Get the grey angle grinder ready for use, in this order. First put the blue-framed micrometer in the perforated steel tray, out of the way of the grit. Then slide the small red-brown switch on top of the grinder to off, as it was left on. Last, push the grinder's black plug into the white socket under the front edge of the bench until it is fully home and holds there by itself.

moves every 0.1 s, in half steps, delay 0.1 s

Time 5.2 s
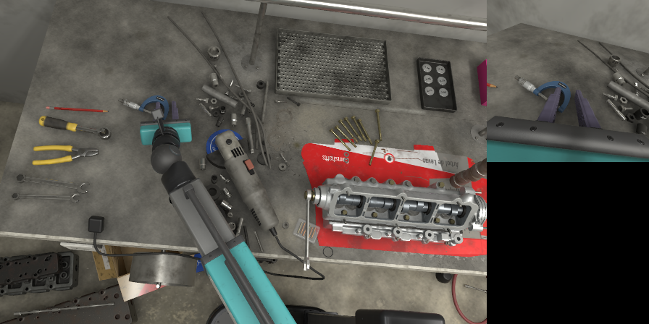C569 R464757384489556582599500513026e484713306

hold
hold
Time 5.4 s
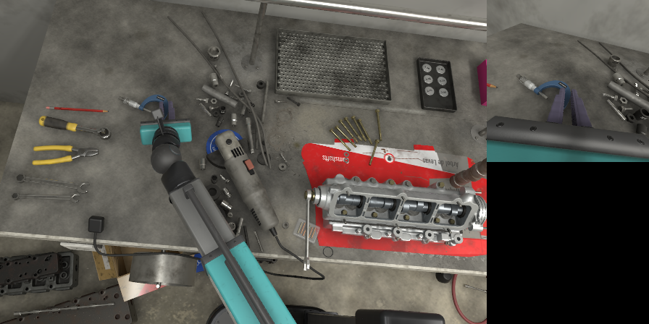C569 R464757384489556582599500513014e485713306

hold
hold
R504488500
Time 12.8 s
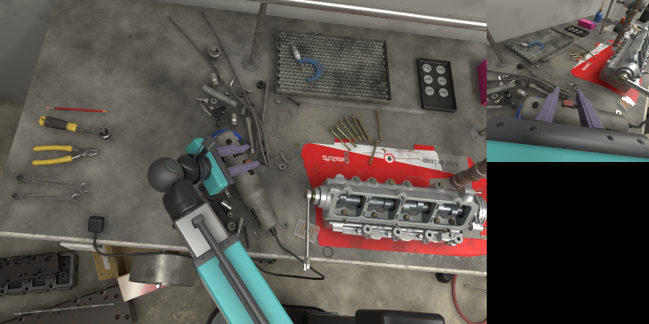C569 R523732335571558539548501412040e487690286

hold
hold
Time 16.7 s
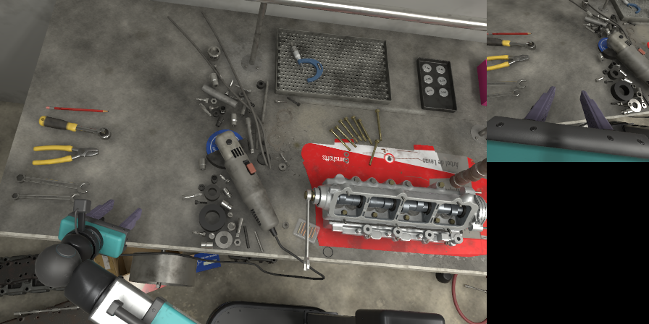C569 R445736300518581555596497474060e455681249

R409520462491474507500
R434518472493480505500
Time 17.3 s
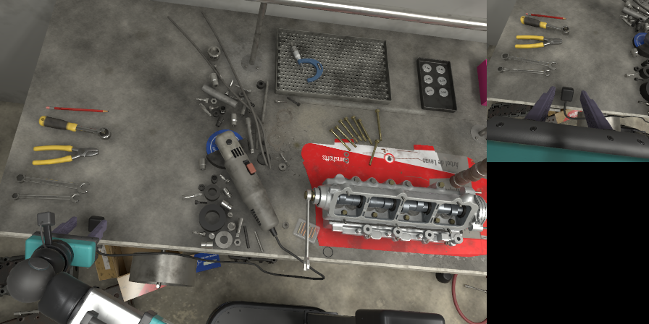C569 R426740292505585552600500491060e445682244

hold
hold
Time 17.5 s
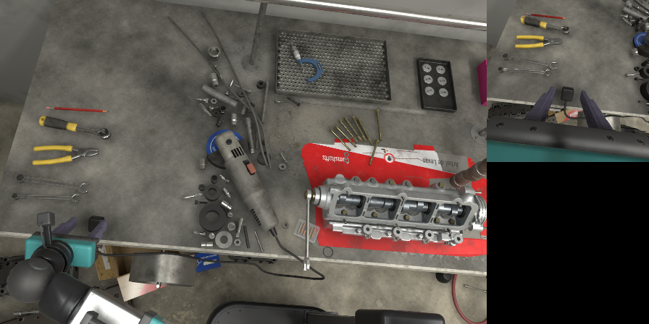C569 R426740292505585552600500491060e445682244

hold
hold
R502500500
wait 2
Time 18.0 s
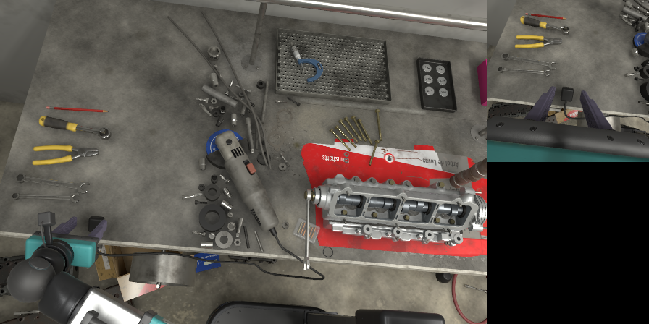C569 R427740292505585552600500491060e445682244

hold
R500504500
R500518500e502518502
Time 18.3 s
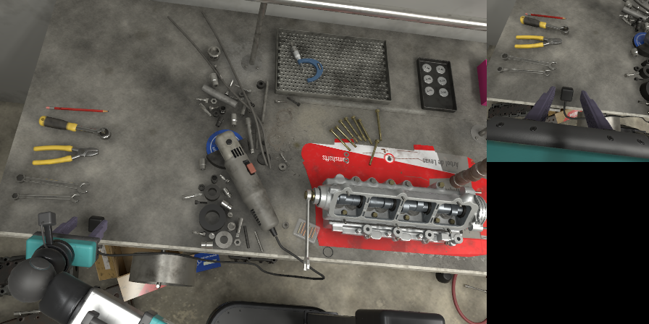C569 R427740292505585552600500491060e446682244

R500534500e502534502
R500544500e500544502
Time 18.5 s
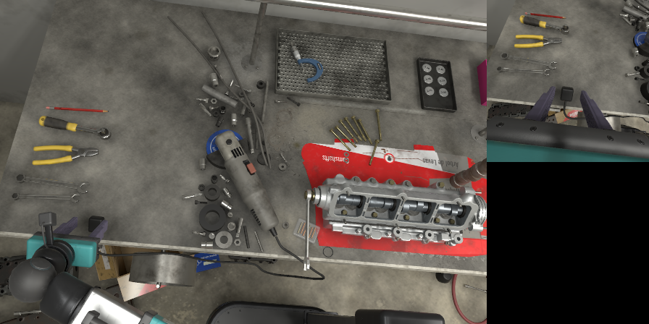C569 R427743293505585552600500491060e446686245

R500540500e500540502
R500530500e500532502
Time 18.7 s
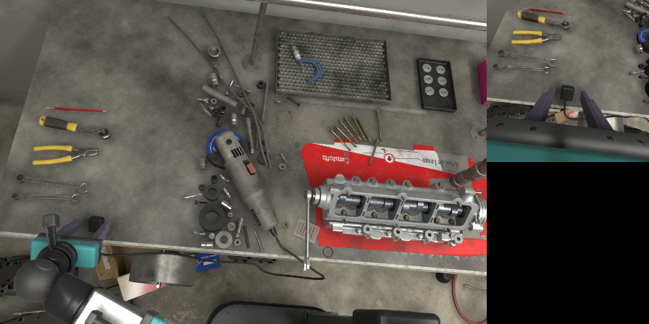C569 R427748293505585552600500491060e446690245

hold
hold
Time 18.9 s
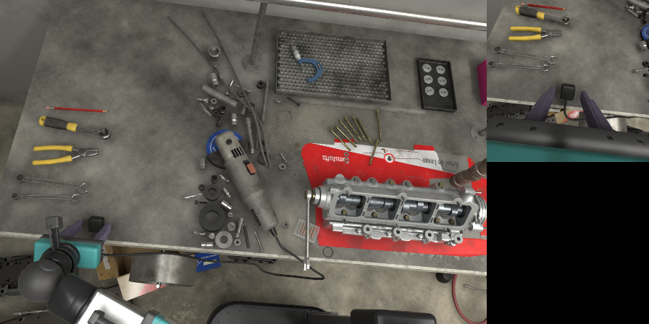C569 R427750293505585552600500491060e446692245

hold
hold
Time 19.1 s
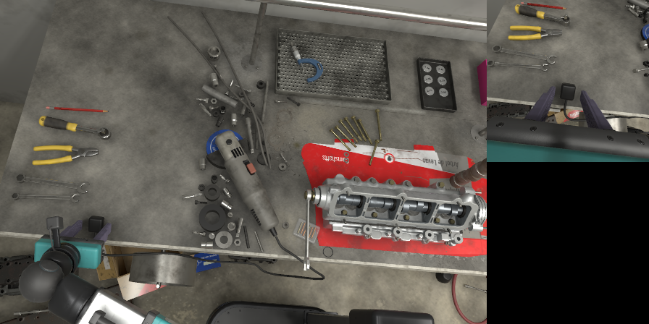C569 R427750293505585552600500491060e446692245

hold
R500508504
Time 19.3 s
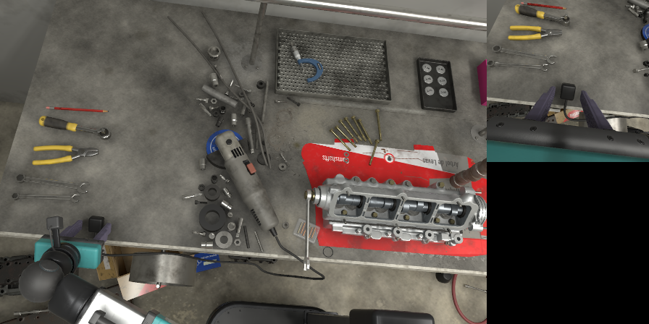C569 R427750293505585552600500491060e446692245

R499516510498500500500
R501520512
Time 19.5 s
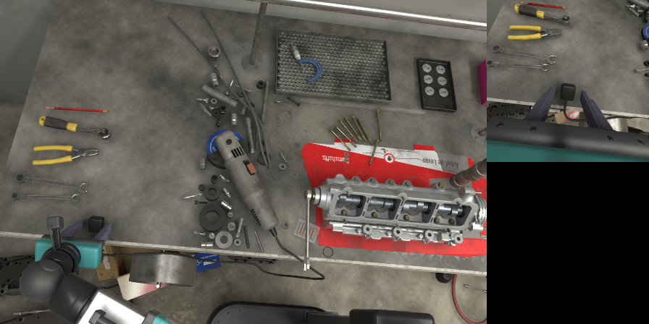C569 R427751293505585552600500491060e446692245

R501518510
R501512506
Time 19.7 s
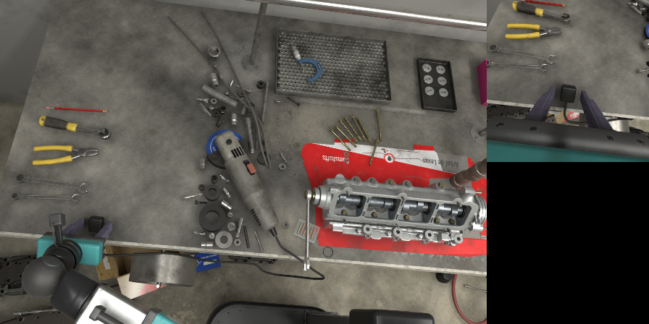C569 R427754295505586551600500491060e446694247

hold
hold
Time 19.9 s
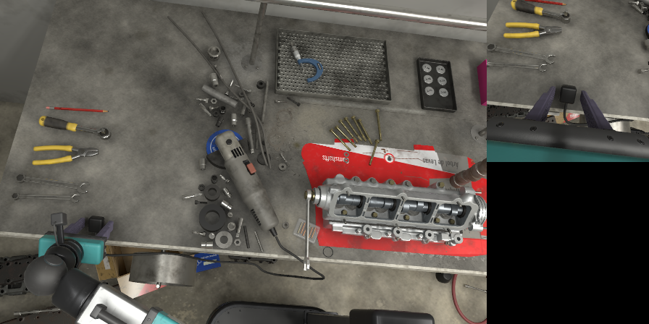C569 R427755295505586551600500491060e446695247

R500500500500500500460
R500500500500500500460
R500500500500500500460
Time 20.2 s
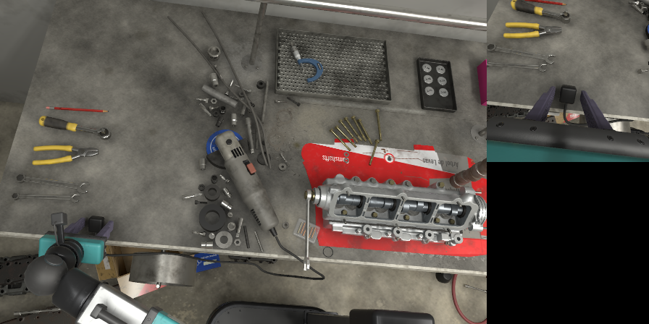C569 R427755295505586551600500491050e446695247

R500500500500500500460
R500500500500500500490
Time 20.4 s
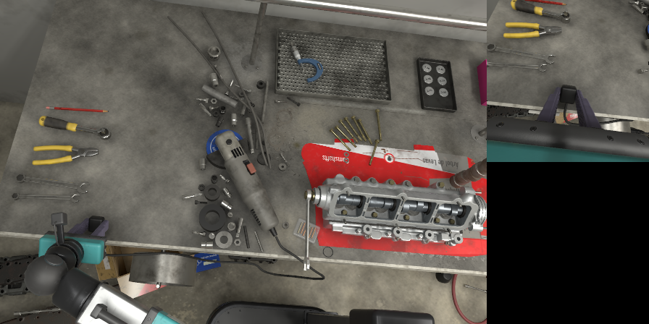C569 R427755295505586552600500491035e446695247

R500500500500500500490
R500500500500500500490
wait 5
R498488498
R499476494
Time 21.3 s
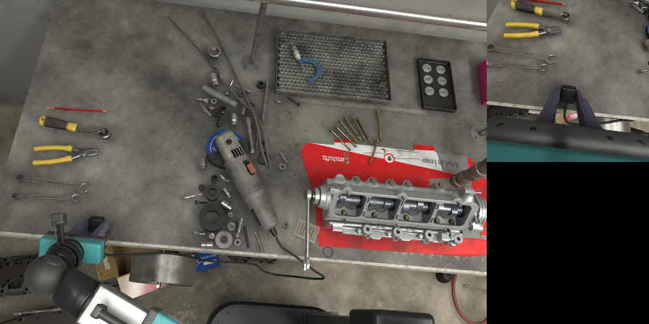C569 R427754295505586551600500491035e446694247

R494464481508500501500
R491462471516500499500
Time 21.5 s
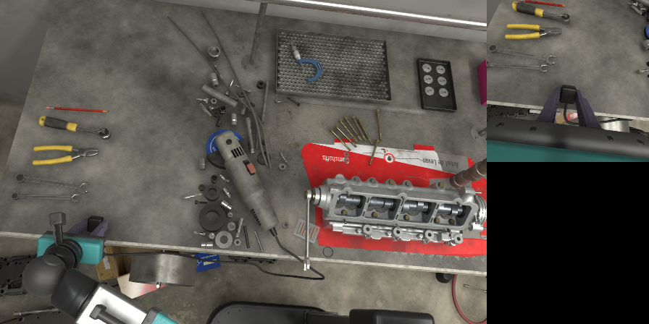C569 R427752294505586551600500491035e446693247

R486478461526500498500
R484498456534498497500
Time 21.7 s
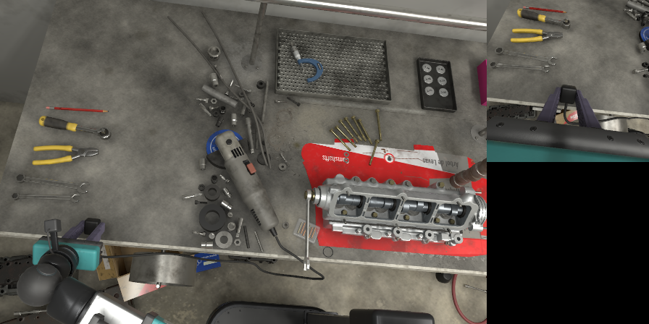C569 R426748291505583556600500491035e445691241

R482508454536498497500
R480510454536500497500
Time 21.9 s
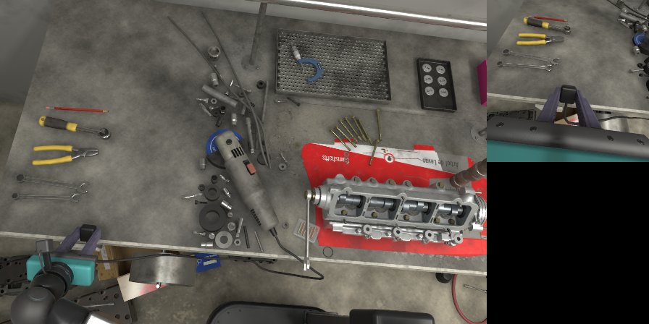C569 R424748287505575566600500491035e444695232

R480514456536500497500
R480518458536498497500
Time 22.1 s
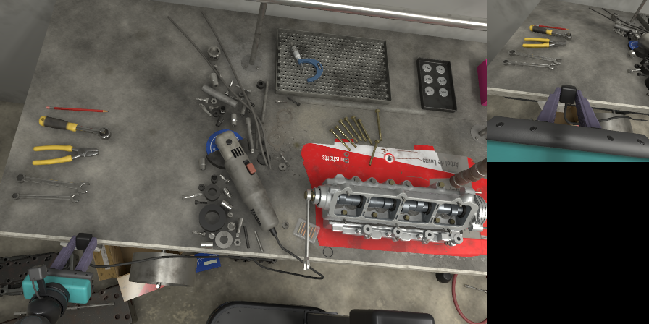C569 R422749282506566575600500492035e442702222

R480526458536498497500
R480536460536500497500
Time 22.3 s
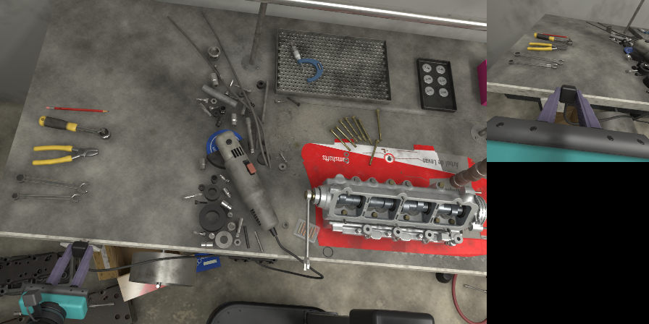C569 R420751278506555583600500492035e440710214

R479548464536500497500
R479556466536500497500
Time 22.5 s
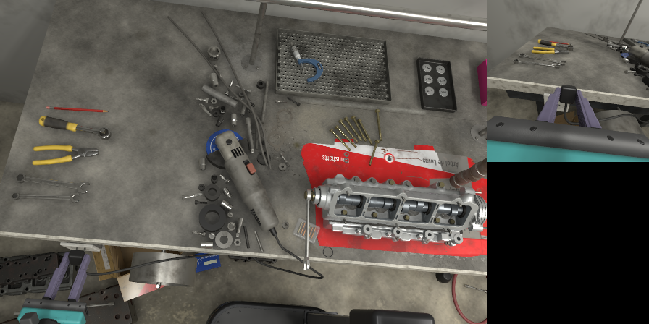C569 R418755272507540591600500493035e436725203

R479564470536500497500
R478570472534500497500
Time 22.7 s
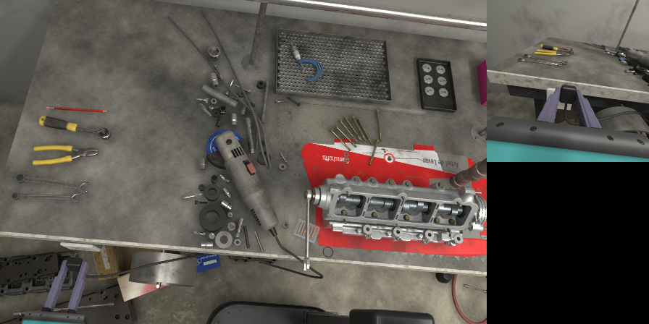C569 R416760270507530595600500493035e435732201

R480570474532500497500
R484562476528498499500
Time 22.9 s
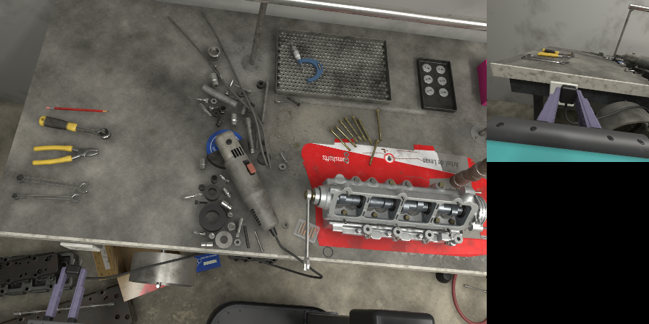C569 R414767267507517598600500493035e432746196

R490544483520498500500
R493528489512500499500
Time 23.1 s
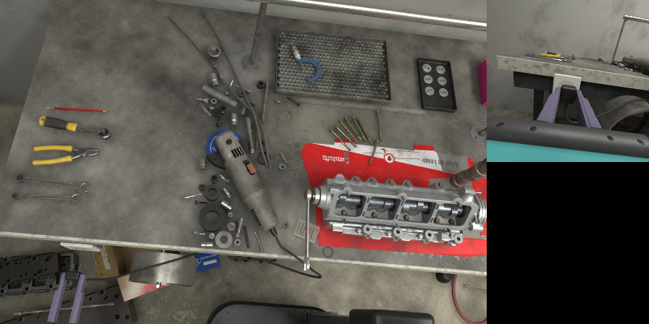C569 R412774264507506600600500493035e430759193

R497512494
R498504498502500500500
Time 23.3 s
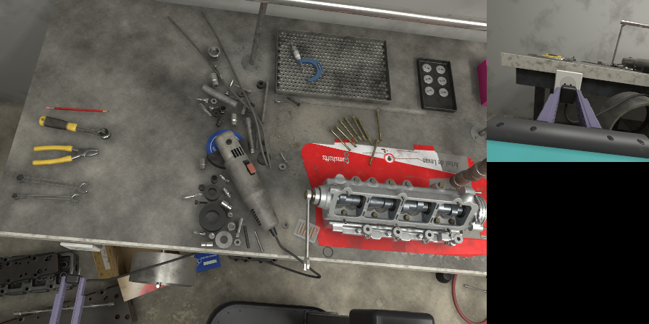C569 R411777263506501600600500494035e429765192

hold
hold
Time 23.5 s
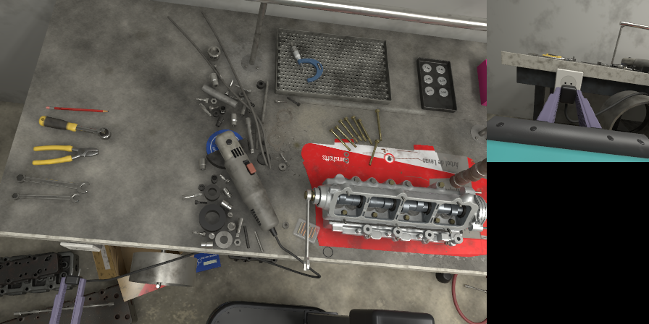C569 R411778263506500600600500494035e428766192

hold
R501498514
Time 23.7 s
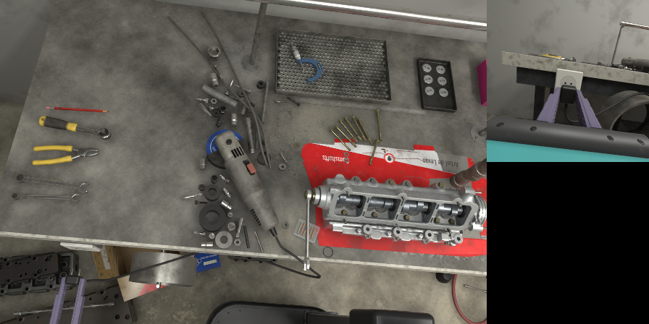C569 R411778263506500600600500494035e428766192

R501496528
R502496542
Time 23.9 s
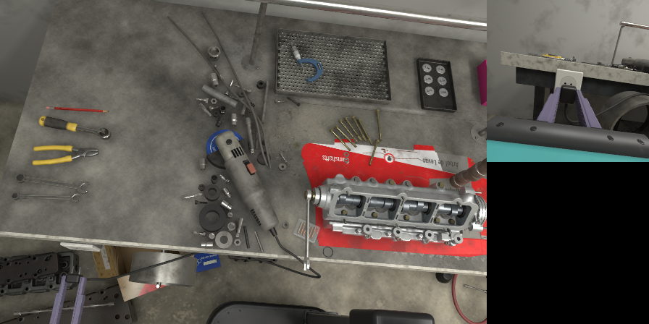C569 R411778265507500600600500493035e428766193

R504496549
R504496545
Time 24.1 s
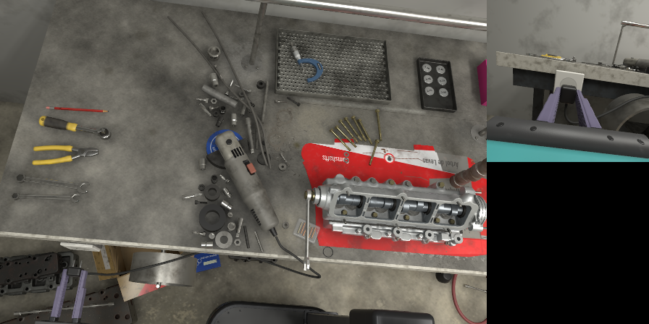C569 R411777269507500600600500493035e429765196

R503498534
R502498526
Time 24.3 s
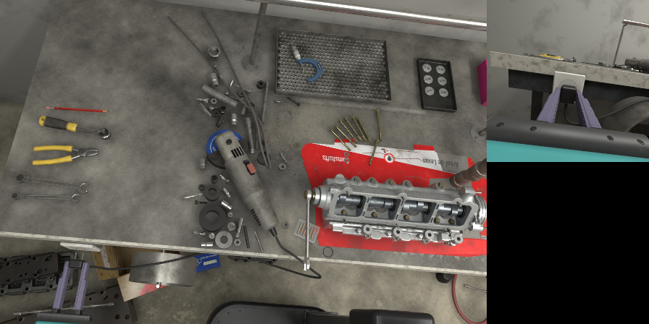C569 R412777274507500600600500493035e429765202

R500500522
R501500514
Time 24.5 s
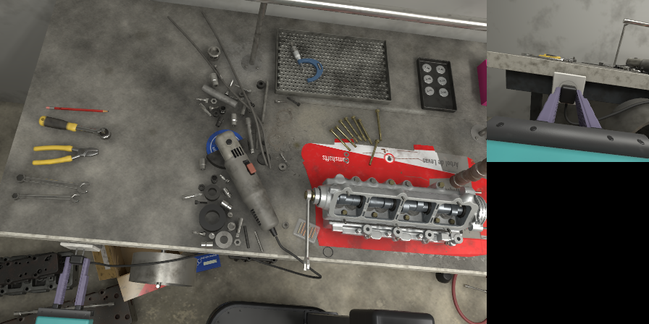C569 R412777277507500600600500493035e429765204

hold
hold
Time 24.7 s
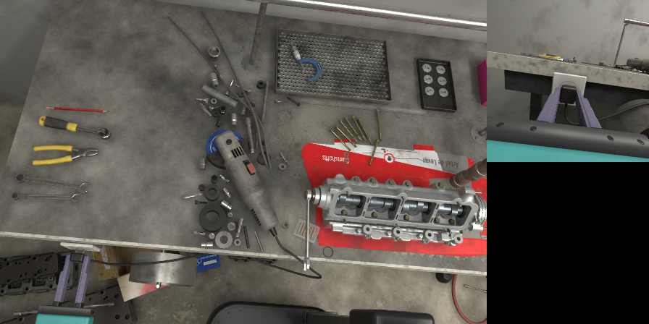C569 R412777277506500600600500494035e429765204

R501500510
R500500518
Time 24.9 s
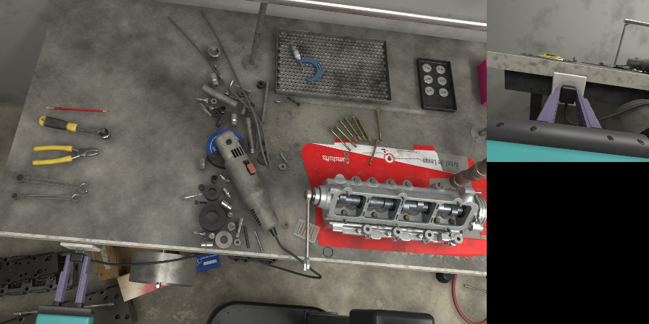C569 R412777277506500600600500494035e429765205

R502500526
R502500526
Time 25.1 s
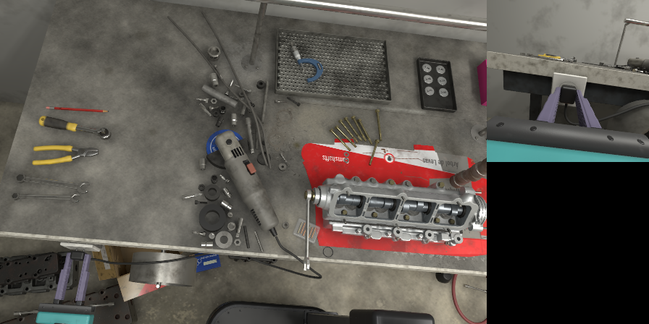C569 R412777279507500600600500493035e429765206

R501500530
R501500534
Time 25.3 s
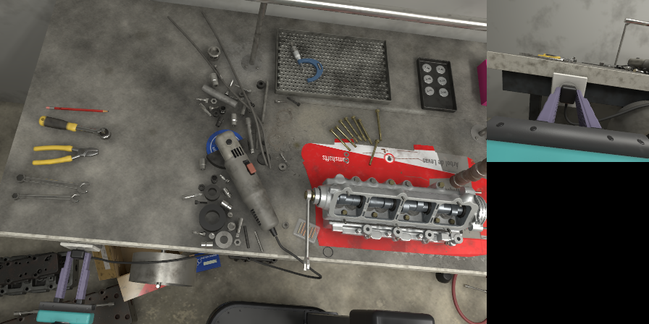C569 R412777280507500600600500493035e429765207

R501500528
hold
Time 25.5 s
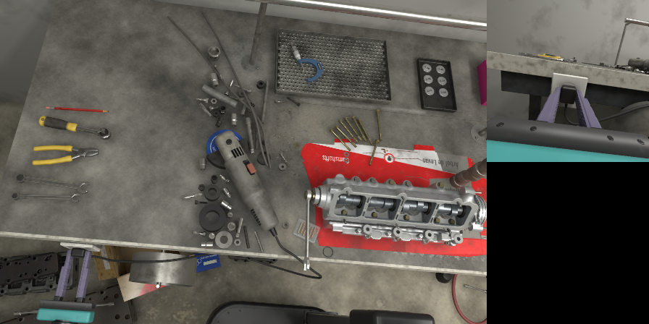C569 R412777280507500600600500493035e429765207

hold
R500500520
R501500512
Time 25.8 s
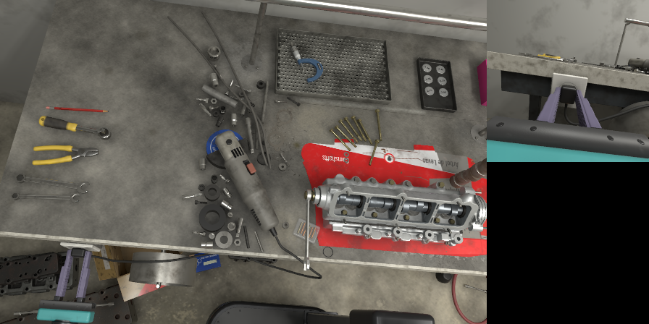C569 R412777280507500600600500493035e429765207

R500500504
R500500498
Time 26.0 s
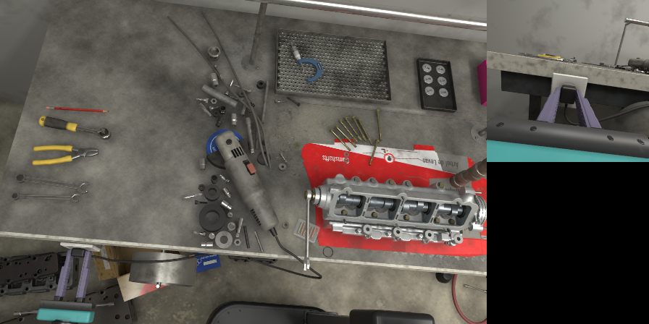C569 R412777280507500600600500493035e429765207

R500500496
hold
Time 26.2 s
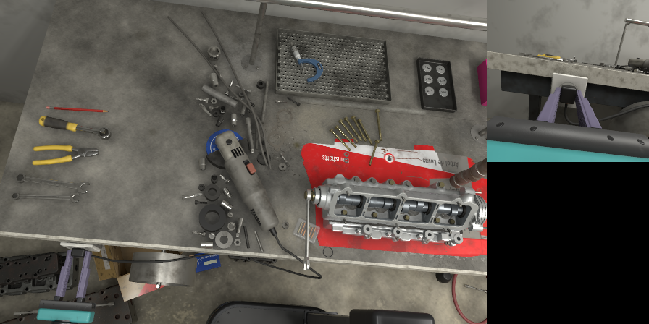C569 R412777280507500600600500493035e429765207

hold
R498500496500500500523
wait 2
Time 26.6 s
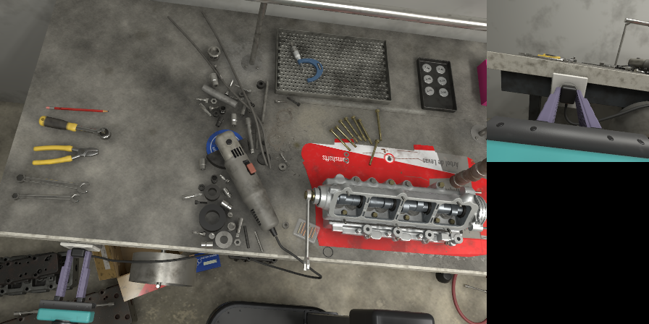C569 R412777280507500600600500493035e429765207

hold
hold
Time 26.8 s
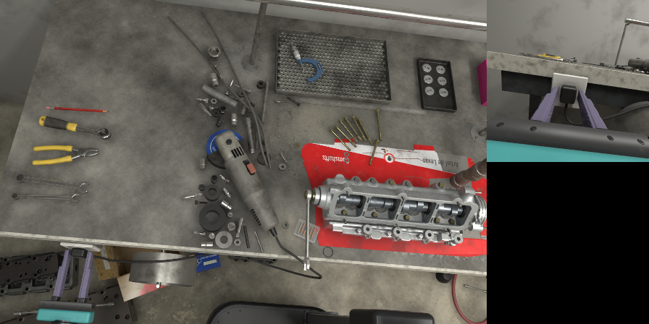C569 R412777280506500600600500494058e429765207

hold
R501498494
R499496484
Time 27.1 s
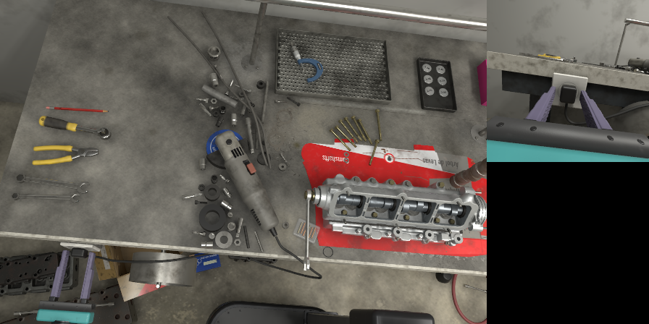C569 R412777280506500600600500494058e429765207

R499494464
R497490442
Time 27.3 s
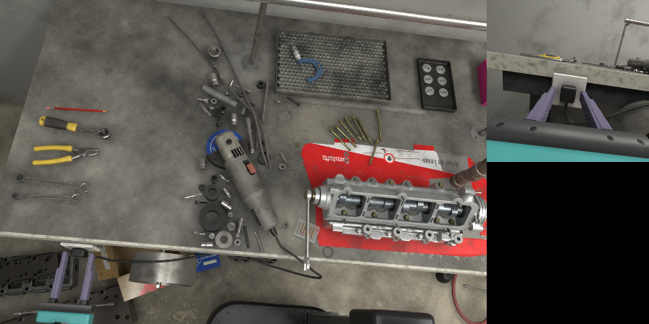C569 R412777278506500600600500494058e429765205

R495488425
R493486419
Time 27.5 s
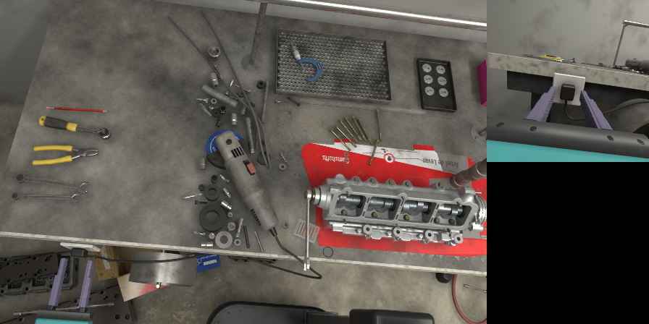C569 R412776273506500600600500494058e429764200

R494488431
R498492454
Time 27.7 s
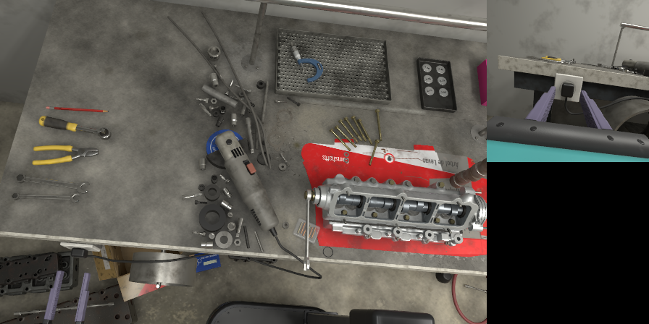C569 R411774262506500600600500494058e428762190

R500496476
R499498490
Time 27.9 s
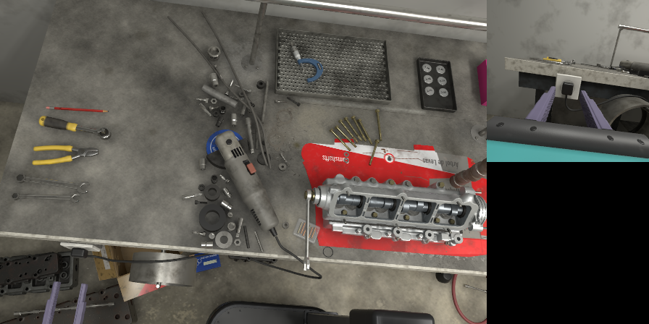C569 R411773258506500600600500494058e428762188

hold
hold
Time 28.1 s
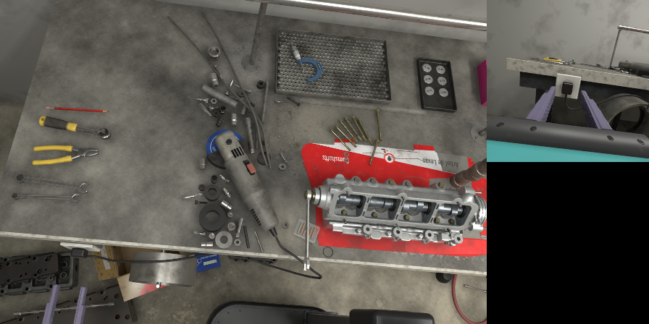C569 R410773257506500600600500494058e428762187

hold
hold
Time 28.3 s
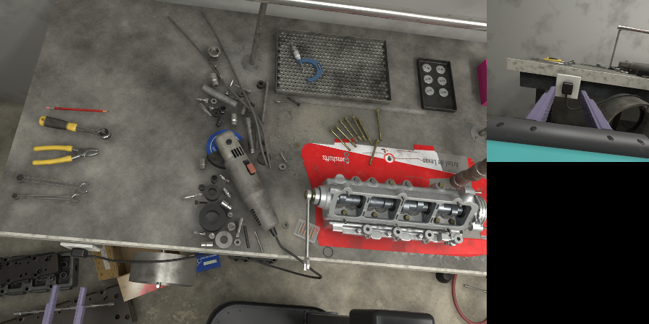C569 R410773257506500600600500494058e428762187

hold
hold
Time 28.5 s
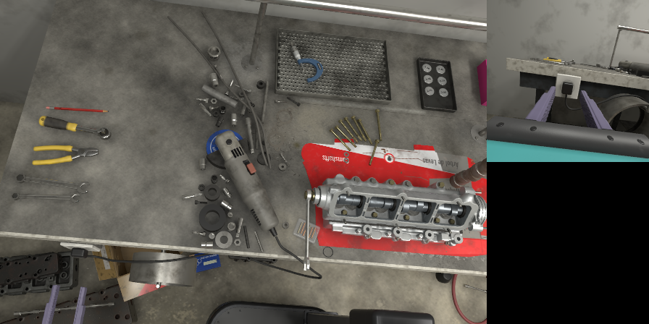C569 R410773257507500600600500493058e428762187

hold
hold
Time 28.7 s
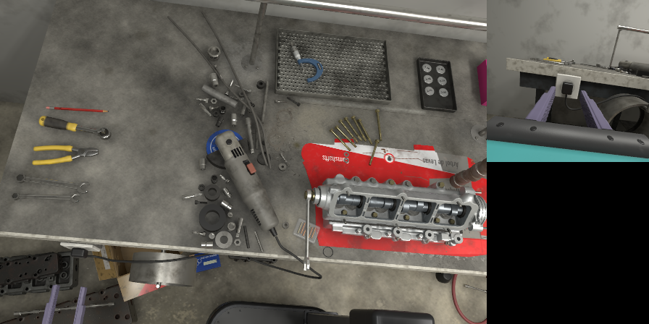C569 R410773257507500600600500493058e428762188

hold
hold
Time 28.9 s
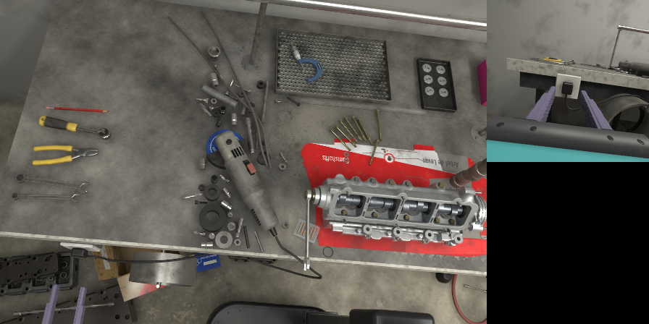C569 R410773257507500600600500493058e428762188

done
